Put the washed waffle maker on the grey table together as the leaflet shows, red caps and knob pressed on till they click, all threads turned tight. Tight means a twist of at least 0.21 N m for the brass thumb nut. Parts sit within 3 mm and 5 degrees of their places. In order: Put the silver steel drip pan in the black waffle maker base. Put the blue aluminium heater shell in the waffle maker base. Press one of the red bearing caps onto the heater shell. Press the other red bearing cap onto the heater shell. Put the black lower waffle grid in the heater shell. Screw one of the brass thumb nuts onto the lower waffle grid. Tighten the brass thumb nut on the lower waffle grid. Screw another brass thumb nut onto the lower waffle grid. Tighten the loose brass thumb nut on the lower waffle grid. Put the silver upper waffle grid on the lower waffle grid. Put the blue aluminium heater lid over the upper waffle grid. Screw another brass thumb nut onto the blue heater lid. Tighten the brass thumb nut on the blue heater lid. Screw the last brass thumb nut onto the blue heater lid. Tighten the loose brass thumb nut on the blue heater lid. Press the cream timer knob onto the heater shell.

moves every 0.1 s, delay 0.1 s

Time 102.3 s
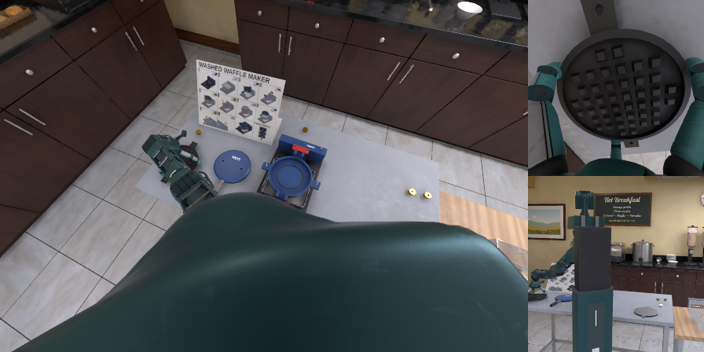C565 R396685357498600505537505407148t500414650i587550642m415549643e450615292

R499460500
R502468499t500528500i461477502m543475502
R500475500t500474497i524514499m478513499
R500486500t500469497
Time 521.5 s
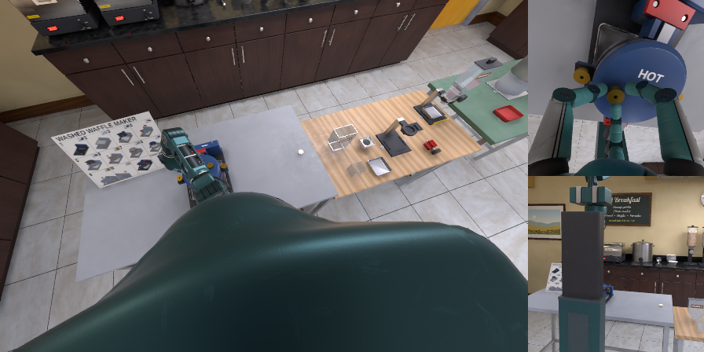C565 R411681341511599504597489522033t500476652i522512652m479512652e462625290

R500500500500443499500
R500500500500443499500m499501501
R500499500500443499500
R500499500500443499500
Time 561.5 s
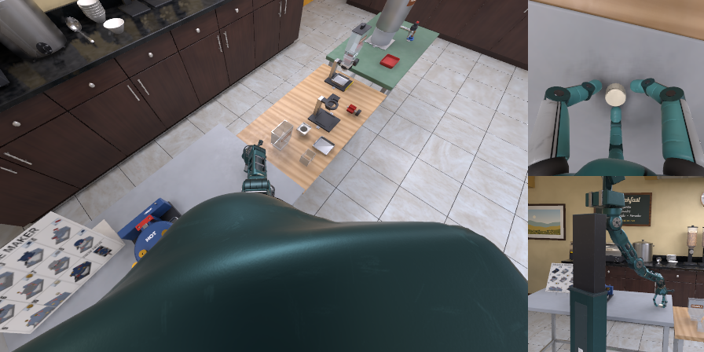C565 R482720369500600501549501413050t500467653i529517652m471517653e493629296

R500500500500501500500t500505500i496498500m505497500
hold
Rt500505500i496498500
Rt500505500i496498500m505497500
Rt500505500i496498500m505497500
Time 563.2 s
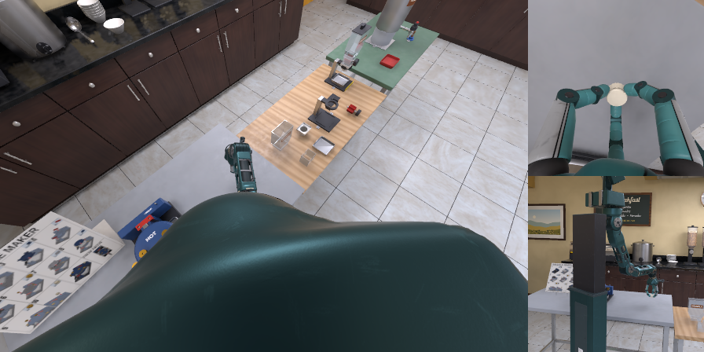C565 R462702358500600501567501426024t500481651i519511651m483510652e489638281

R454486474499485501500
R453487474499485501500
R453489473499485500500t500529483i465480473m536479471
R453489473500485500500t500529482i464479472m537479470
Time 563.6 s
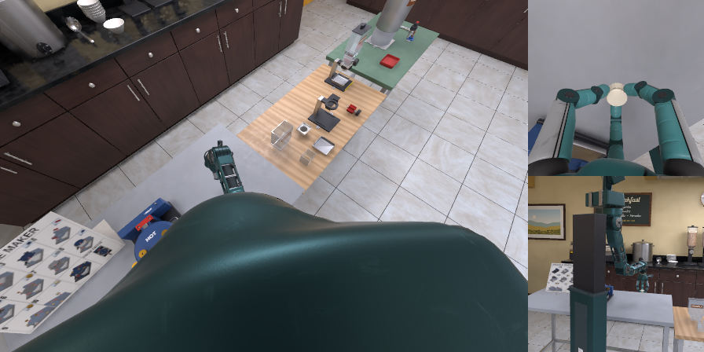C565 R442696346500600501582500442024t500481651i519511651m483510652e484639275

R453489474500485501500t500524486i469482479m532482477
R453490474499485501500t500522488i472484482m529484480
R452490474499485500500t500525486i469482478m532482476
R452491473500485500500t500522488i472484482m529484480
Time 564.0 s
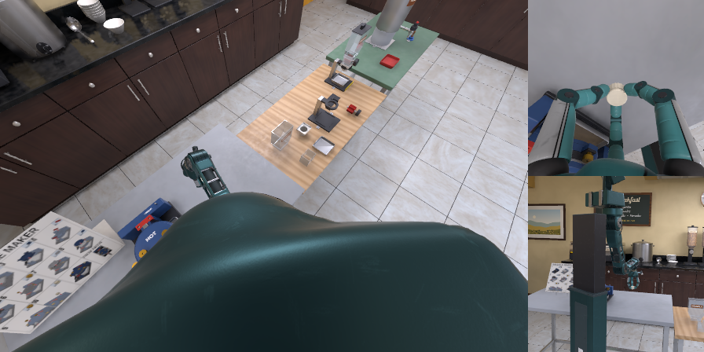C565 R422691334500600501592500461024t500480651i519511651m483510652e478639274

R452491473500485501500t500525486i468482478m532482476
R453492473499485501500t500522488i472484482m529484480
R452492473499485501500t500524487i470483480m531483478
R452493473500484500500t500522488i472484482m529484480
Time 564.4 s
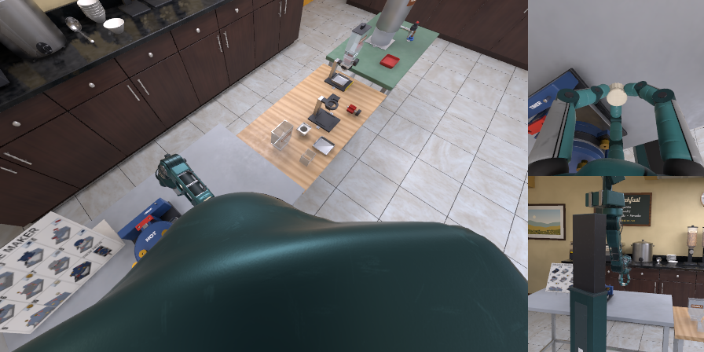C565 R402688323500600500599500483024t500480651i519511651m483510652e469636274

R453493474500484500500t500525486i468482478m532482476
R454493475500485501500t500528483i465480474m536480472
R457493476499487501500t500531481i462479470m538478468
R466494481500490501500
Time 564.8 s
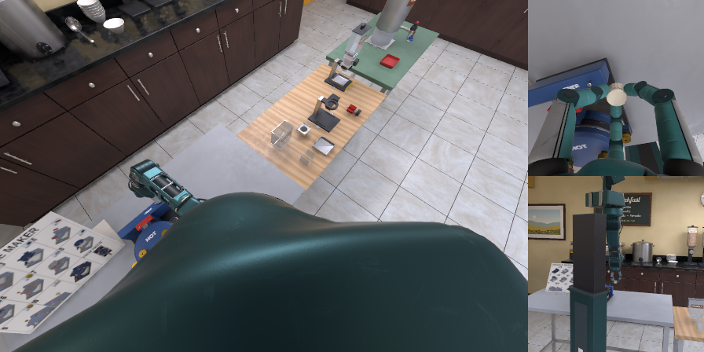C565 R383685311500600501600500505024t500480651i519511651m483510652e456630274

R477496487500493501500
R489499493t500529483i465480473m536480471
Rt500523487i470484480m530483478
R501500500500499500500t500522488i472484482m529484480
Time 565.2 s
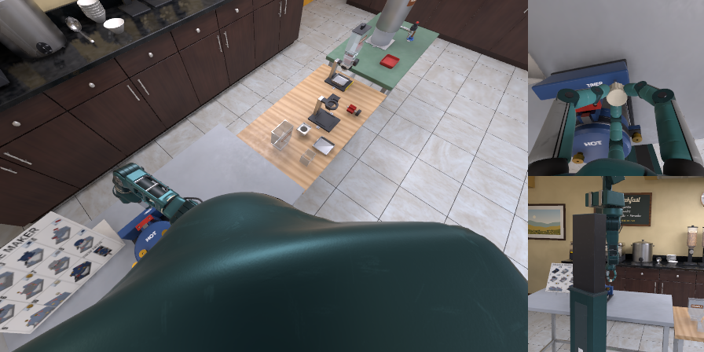C565 R374684306500600500599500514024t500480651i519511651m483510652e449625275

Rm529484480
Rm529484480
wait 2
R500508499
R499516498
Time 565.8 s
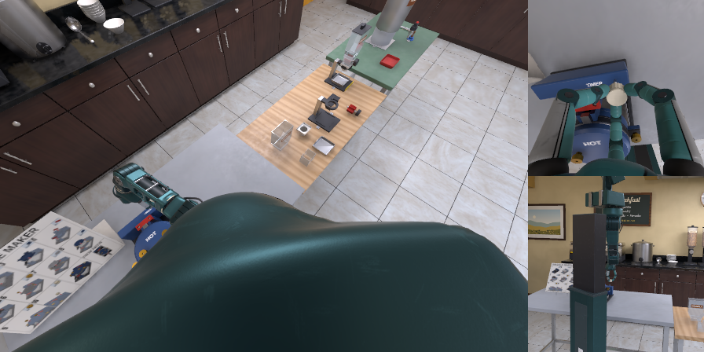C565 R374684306500600501599500515024t500480651i519511651m483510652e449625275

R498517498
R499513499
R500510500
R500508500
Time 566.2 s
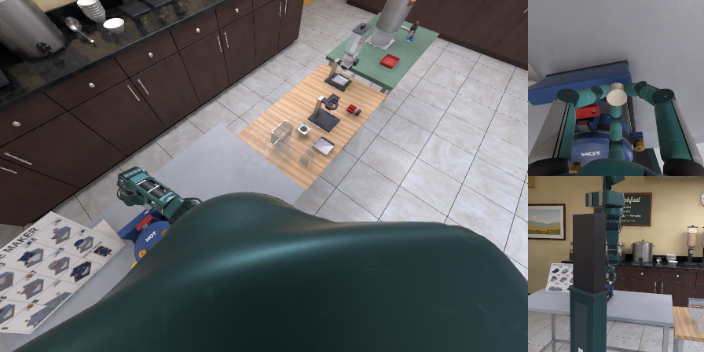C565 R374690306500600500599500515024t500480651i519511651m483510652e448625275

hold
hold
R500500500
hold
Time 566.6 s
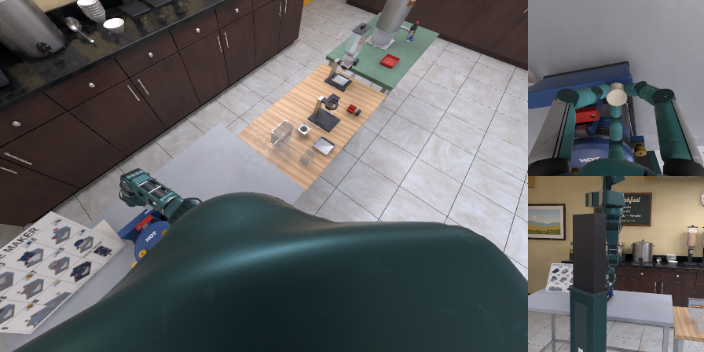C565 R374692306500600500599500515024t500480651i519511651m483510652e448624275

hold
R500502500
R500505500
R500507500
R500507501
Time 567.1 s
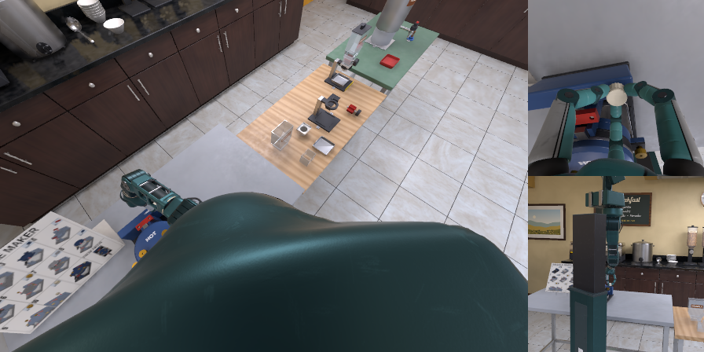C565 R374694306500600500599500515024t500480651i519511651m483510652e447624275

R500507500
R500507500t500523488i470484480m531483478
R500510500t500526485i466482476m534481474
R500512500t500529483i463480472m537479470
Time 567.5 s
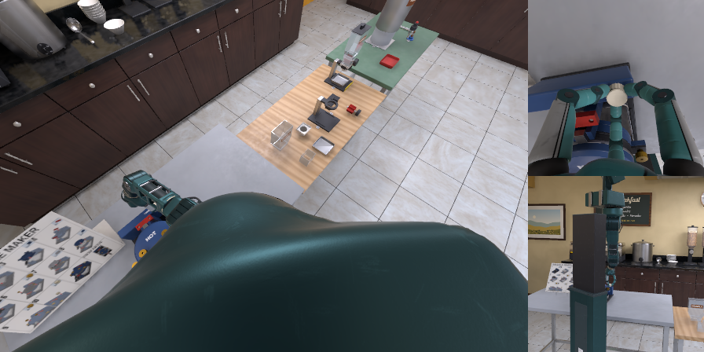C565 R373695306499600501599501515024t500480651i519511651m483510652e446623276

R500512500t500530481i462479470m539479468
Rt500531480
R500507501
R500504501
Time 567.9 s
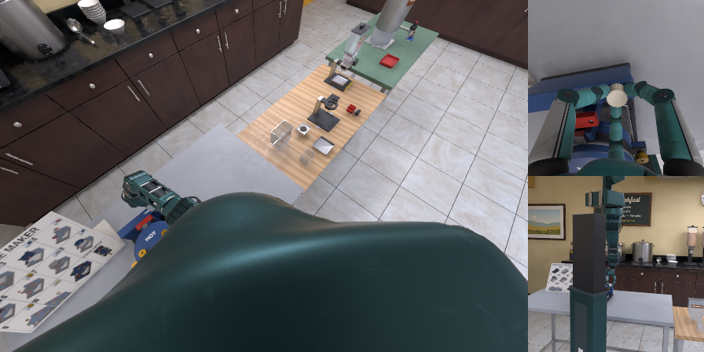C565 R372695306499600501599501515024t500481651i519511651m483510651e445623276

R500501501
R500499501
R500499500
hold
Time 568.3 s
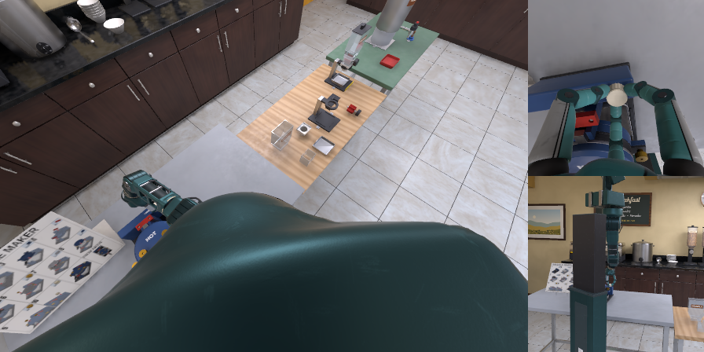C565 R374695306500600500599500515024t500481651i519511651m483510651e447624275

hold
R500499501500501501500t500522488i472484482m529483480
Rt500508497i490494496m511494495
Rt500499500i500500501m500500501
R500498500t500499500i501500500m499500500
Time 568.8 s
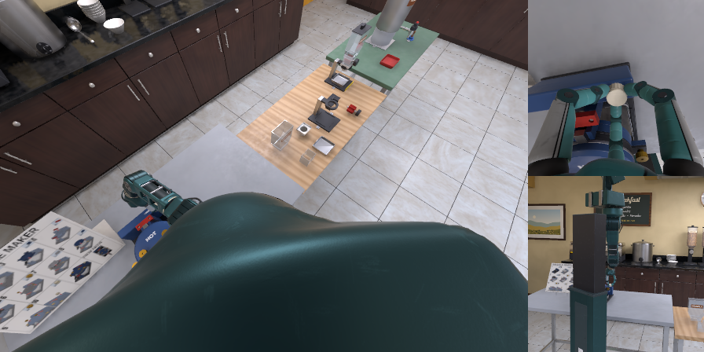C565 R374695306499600500599501514026t500480652i519511652m482510652e447624275

R500490500t500499499i501501499m499501499
R500481500t500499499i501501499m499501499
R503470498t500495499i505503499m494503499
R509464496t500488501i510506501m489506500
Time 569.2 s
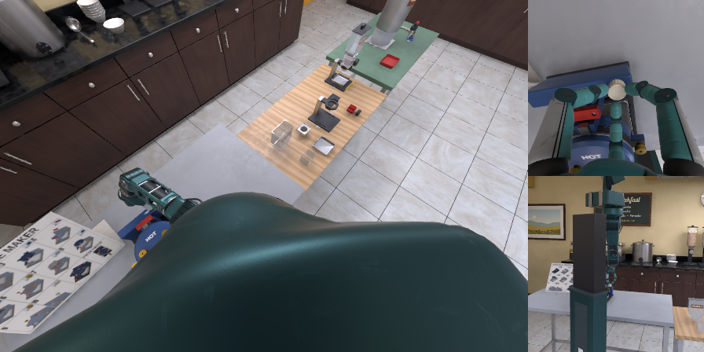C565 R374689305499600501599501514030t500478651i521512651m480511652e449625274

R517462492t500483501i515508501m485509500
R522466489t500481501i517510501m483510501
R521475489t500481501i517510501m483510501
R516484492t500481500i517510500m483510500
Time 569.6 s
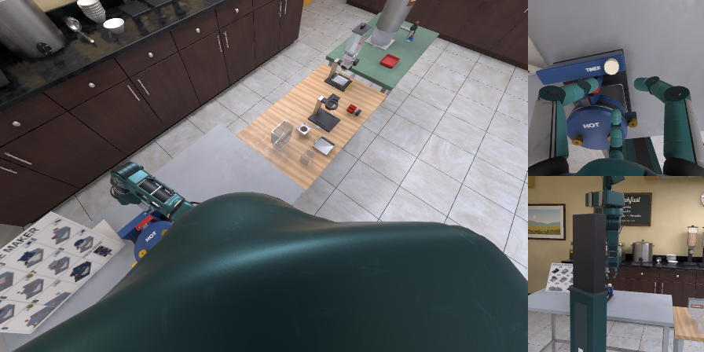C565 R381674302498600501599502514067t500458652i537521652m464521652e454630271

R508493496t500481500i517510500m483510500
R502498499t500482500i516509500m484509500
Ri510506500
hold
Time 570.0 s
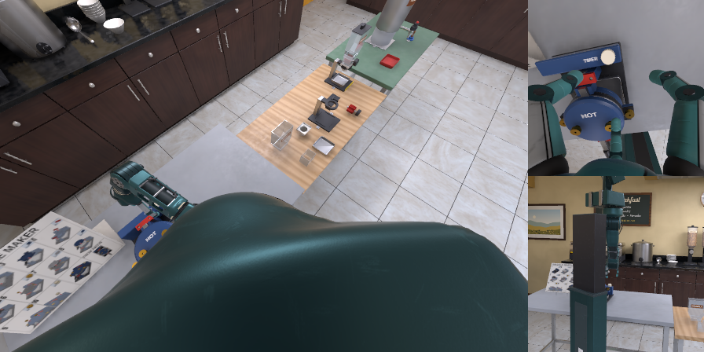C565 R384671301499600501599501514113t500435653i557533653m444532653e457632270

hold
hold
hold
hold
hold
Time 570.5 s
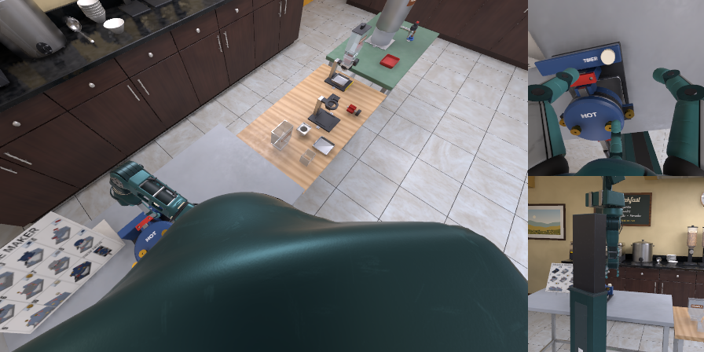C565 R384671301499600500599501514120t500432653i559534653m441534653e456632270

hold
hold
hold
hold
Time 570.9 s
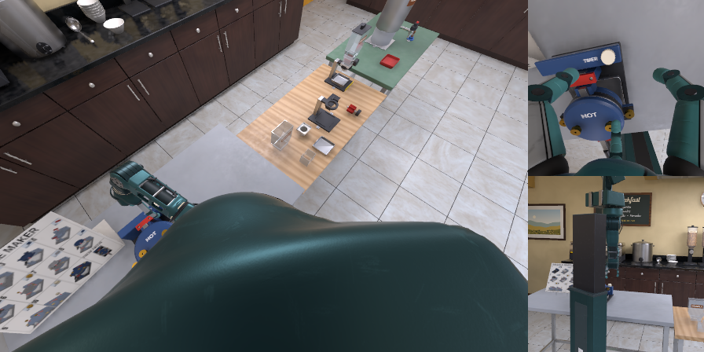C565 R384671301499600500599501514120t500432653i559534653m441534653e456632270

hold
hold
hold
hold
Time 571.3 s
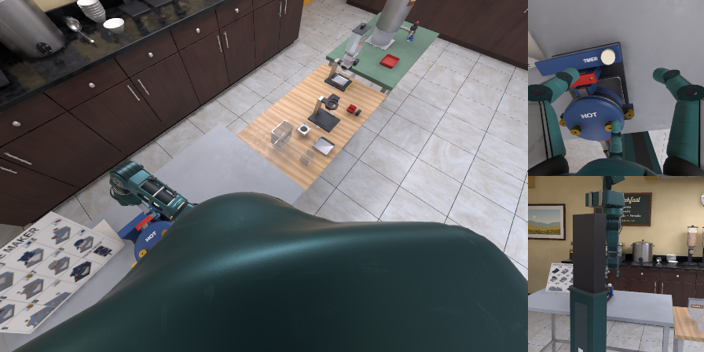C565 R384671301499600500599501514120t500432653i559534653m441534653e456632270

done
